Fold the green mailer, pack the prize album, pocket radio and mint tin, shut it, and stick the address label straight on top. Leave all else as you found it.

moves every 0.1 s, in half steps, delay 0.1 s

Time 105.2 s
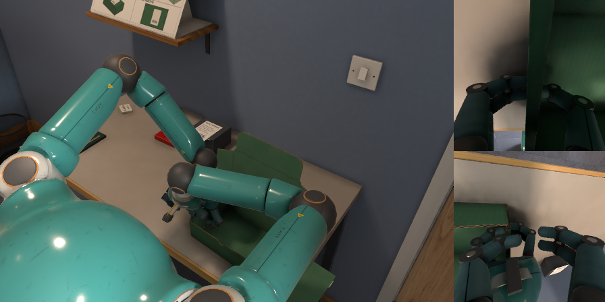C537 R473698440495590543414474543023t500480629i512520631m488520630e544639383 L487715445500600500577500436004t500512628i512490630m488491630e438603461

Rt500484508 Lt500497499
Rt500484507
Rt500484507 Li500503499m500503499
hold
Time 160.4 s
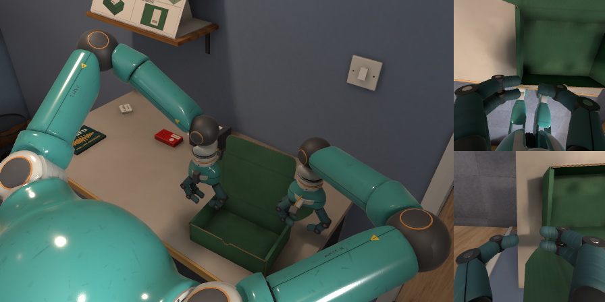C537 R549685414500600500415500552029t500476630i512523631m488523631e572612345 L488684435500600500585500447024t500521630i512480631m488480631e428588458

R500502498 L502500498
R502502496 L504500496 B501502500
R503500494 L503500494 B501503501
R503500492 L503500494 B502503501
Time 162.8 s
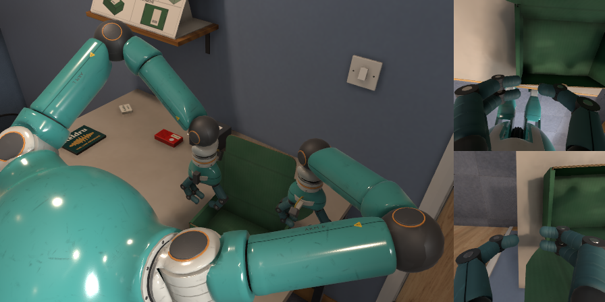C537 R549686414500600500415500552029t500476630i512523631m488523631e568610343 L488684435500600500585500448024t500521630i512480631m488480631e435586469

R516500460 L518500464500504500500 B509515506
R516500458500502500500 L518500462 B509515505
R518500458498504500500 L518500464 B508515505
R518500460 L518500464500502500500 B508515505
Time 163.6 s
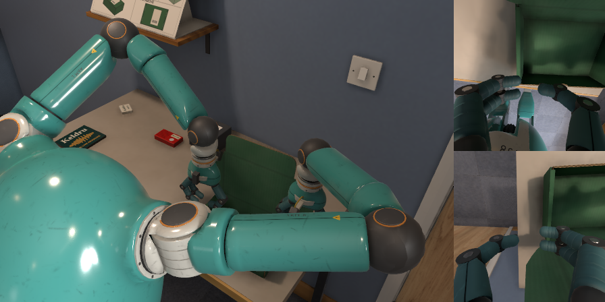C537 R549685414500600500415500552029t500476630i512523631m488523631e560610342 L488684435500600501585500447024t500521630i512480631m488480631e438586473

R514500462500502500500 L515500466 B508514505
R514498464 L515500468498502500500 B508513505
R515500466498502500500 L517500470 B508513504
R515502466 L517500468500502500500 B507512504
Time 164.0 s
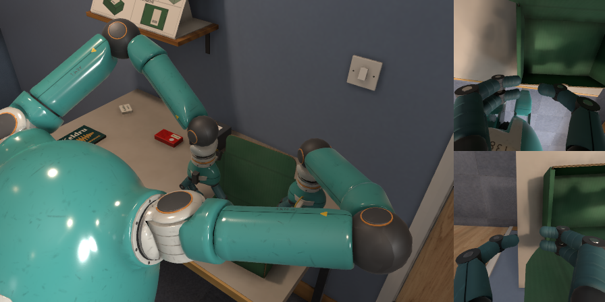C537 R549685414500600500415500552029t500476630i512523631m488523631e555609341 L487684435500600500585500448024t500521630i512480631m488480631e438587475

R513500467500502500500 L515500470 B507512504
R511500469 L511500473500502500500 B507511504
R511500471 L511500475 B506511504
R511500473 L514500476500502500500 B506510503
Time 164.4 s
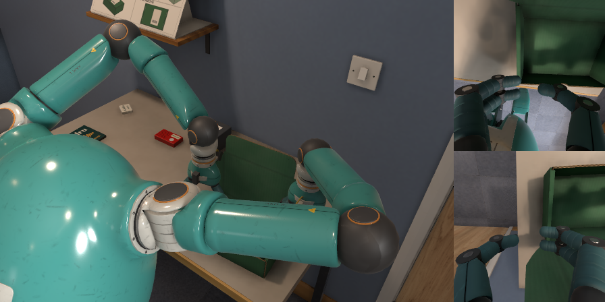C537 R549685414500600500415500552029t500476630i512523631m488523631e550609342 L487684435500600500585500448024t500521630i512480631m488480631e438588476

R511500475500502500500 L512500477 B505509503
R510500477 L510500479 B505509503
R510500479 L508500481 B505508503
R506500481498502500500 L508500483500502500500 B504507502
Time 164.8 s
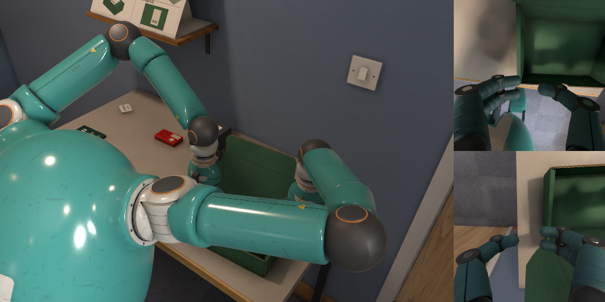C537 R549685414500600500415500552029t500476630i512523631m488523631e546608342 L487684435500600500585501448024t500521630i512480631m488480631e438589477

R506502483 L508500485 B503506502
R506500483 L507500485 B503505502
R507500487 L505500489 B503504502
R505500491 L505500493 B502504501
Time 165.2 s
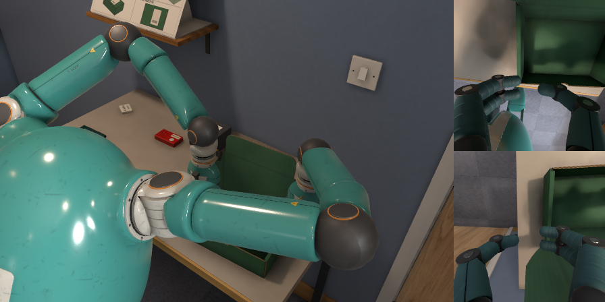C537 R549685414500600500415500553029t500476630i512523631m488523631e543608342 L487684434500600500585501447024t500521630i512480631m488480631e438590477

R503500494 L503500494 B502503501
R501500494 L501500494 B501502501
hold
hold
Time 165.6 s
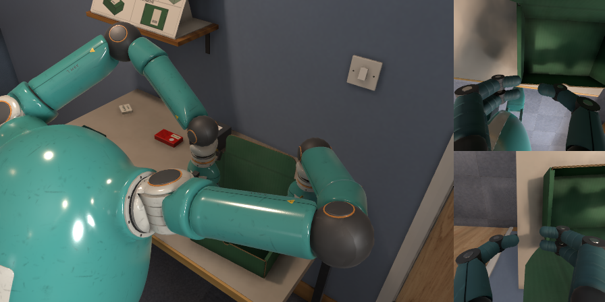C537 R549686414500600500415500552029t500476630i512523631m488523631e542607343 L487684435500600500585500448024t500521630i512480631m488480631e438590477

hold
L500500500t500505503i500495503m500496503
Lt500525511i500475512m500476512
Lt500553508i500444510m500445510
Lt500567495i500434498m500434498
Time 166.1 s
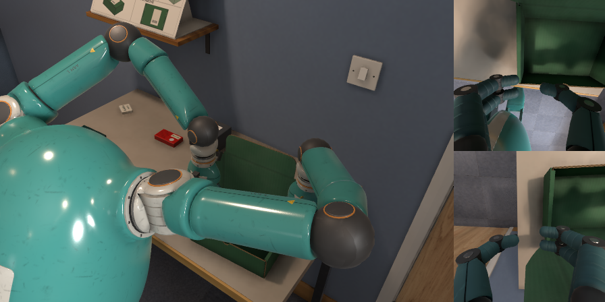C537 R549686414500600500415500552029t500476630i512523631m488523631e542607343 L487684435500600500585501448039t500529635i512472636m488473637e438590477

Lt500554485i500447487m500446487
Lt500530486
Lt500512492i500486491m500486491
hold
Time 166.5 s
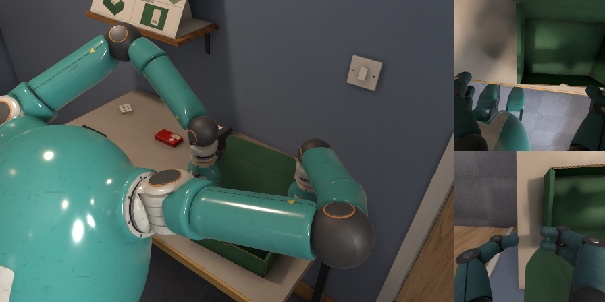C537 R549686414500600500415500552029t500476630i512523631m488523631e542607343 L487684435500600500585501448126t500598629i512404633m488404633e438590477

hold
Rt500497503i500503503m500503503
Rt500490509i500514511m500514511
Rt500468517i500533517m500533517
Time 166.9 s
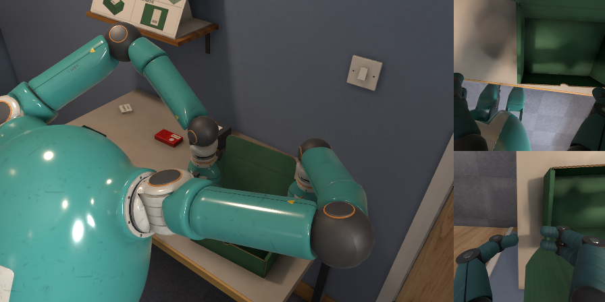C537 R549686414500600500415500552033t500474632i512525633m488525633e542607343 L487684435500600500585501448126t500602626i512399630m488398629e438590477

Rt500458513i500541512m500541512
Rt500466506i500534504m500534504
Rt500480499
Rt500491498i500508499m500508499
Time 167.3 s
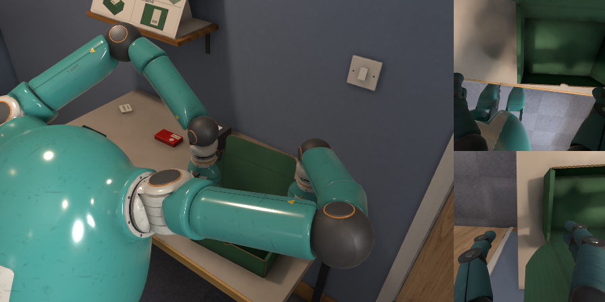C537 R549686414500600500415500552121t500431647i512569648m488569648e542607343 L487684435500600500585501448126t500602626i512399630m488398629e438590477

Ri500503499
Rt500499499i500500499m500500499 Lt500499501i500501501m500501500
R511492489500490500500t500509500i500491500m500491500 L480500520500492500500t500491508i500510506m500510506
R529482469500472500500t500512500i500488500m500488500 L447502552500480500500t500488510i500513508m500513508
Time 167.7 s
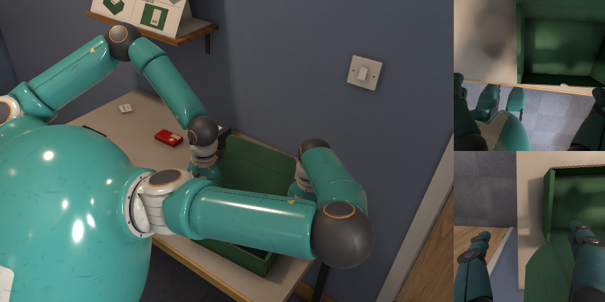C537 R549686414500600500414500551126t500426646i512572647m488572647e542607343 L487684435500600500586501448126t500601626i512400630m488399630e438590477

R540474458500462500500t500511500i500489500m500489500 L427502572500472500500t500499501i500501500m500501501
R542470455500458500500t500508499i500490499m500489499 L420502577500470500500t500494504i500504502m500506503
R542470455500458500500t500506500i500489500m500489500 L419502575500470500500t500496503i500504502m500503502e429466550
R543472453500458500500t500505500i500489500m500489500 L420502577500470500500i500504503m500503502e426468544
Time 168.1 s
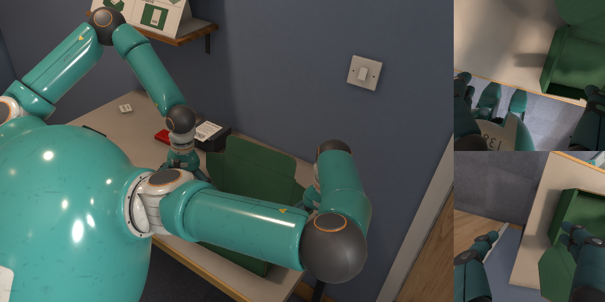C537 R557680406500600500403500526099t500440646i512557647m488556647e537607336 L471684450500600500594500467126t500593633i512408635m488409635e427584488

R544472455500458500500t500506500i500488500m500488500 L422500577500470502500t500499501i500503502m500504502
R542472455498458498500t500507500i500489500m500488500 L420502577500470502500t500490505i500509505m500511506
R542472455498458498500t500508500i500489500m500488500e486506481 L422502577502472502500t500501500i500501500m500501501
R542472455500458500500t500509500i500488500m500488500e488508483 L421502575502472502500t500496503i500504502m500503502e406500546
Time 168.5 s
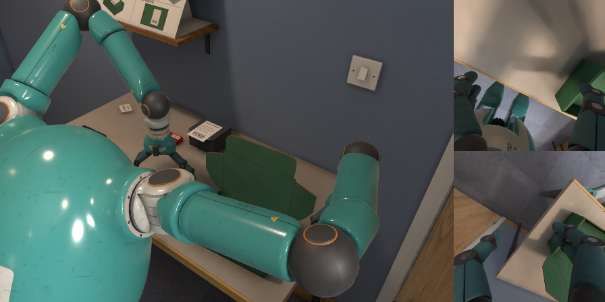C537 R567674396500600500400500495078t500448646i512543647m488542647e533606331 L454685466500600500599500489126t500586638i512415639m488416640e409579498

R531480467500468500500t500509500i500488500m500488500 L421502575500470500500t500503498i500496498m500496498e395514551
R515490486t500509500i500488500m500488500 L420504577500470500500t500502499e390518544
Rt500509500i500488500m500489500 L422502577502470502500e386528540
Rt500511500i500494500m500495500 L422502577500470502500e379536533
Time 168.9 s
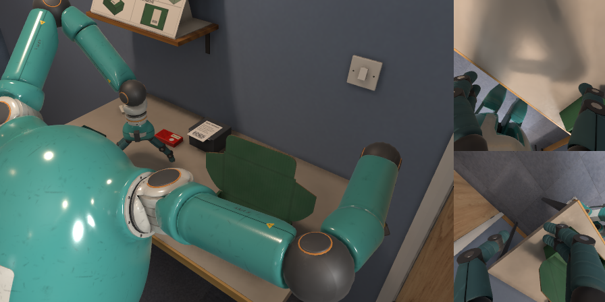C537 R572670391500600500403500477052t500459646i512529647m488528647e531607328 L436685482501600500599499511126t500589637i512413638m488413638e387580508

Rt500512500i500495500m500496500 L422502577500470502500e370544524
Rt500513500 L420500577502470502500
Rt500503499i500495499m500495499 L419502575502470502500e377546497
Rt500511496i500490497m500490497 L422500577502470500500e382546484
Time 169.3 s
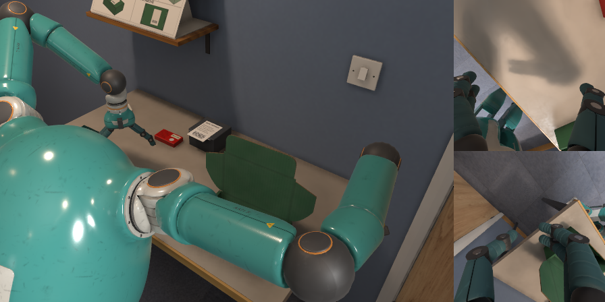C537 R572670391500600500403500477032t500473646i512523647m488523647e531607328 L419686498500600500594500533126t500589637i512412638m488412638e359589512

Rt500505499i500497499m500498499 L420504577500470500500
Rt500511498i500495499m500495499 L421504575500472502500
R500500500t500498502i500505502m500505502 L422500577502472502500
L420500577502470502500
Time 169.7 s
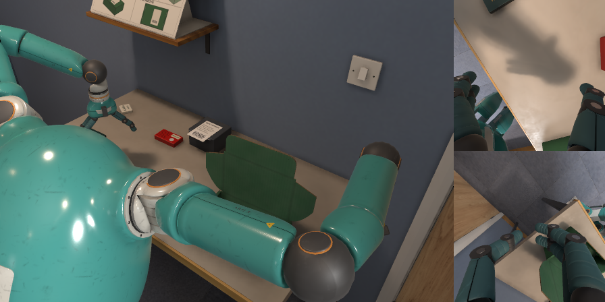C537 R572670391500600500403500477018t500482644i512516645m488517645e531607328 L401686514500600499585500552126t500589637i512412638m488412638e335599507

Ri500505501 L419502575500470502500
Rm500502500 L421502575500470500500
L422502577502470500500
L420502577502470502500
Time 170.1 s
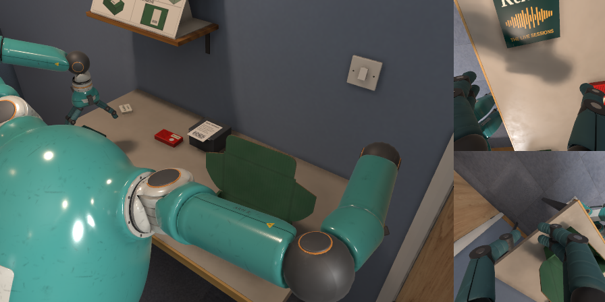C537 R572670391500600500403500477027t500477646i512522647m488522647e531607328 L384687530501600499571500570126t500589637i512412638m488412638e321606499

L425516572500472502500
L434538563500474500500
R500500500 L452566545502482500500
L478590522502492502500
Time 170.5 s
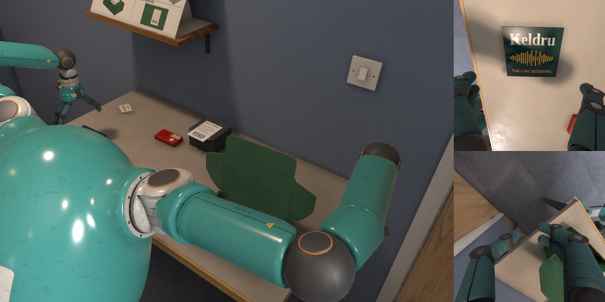C537 R572670391500600500403500477028t500477646i512522647m488522646e531607328 L368692545501600499556500583126t500589637i512412638m488412638e317609496

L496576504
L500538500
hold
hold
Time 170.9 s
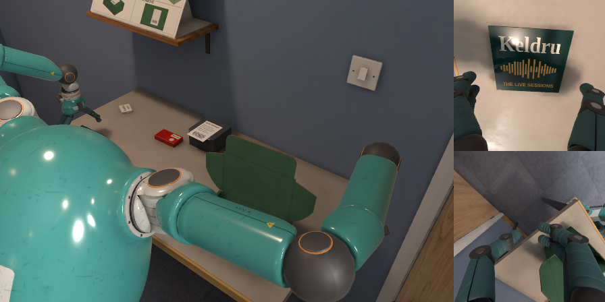C537 R572670391500600500403500477028t500477646i512522647m488522646e531607328 L367705546499600500554500584126t500589637i512412638m488412638e321609501

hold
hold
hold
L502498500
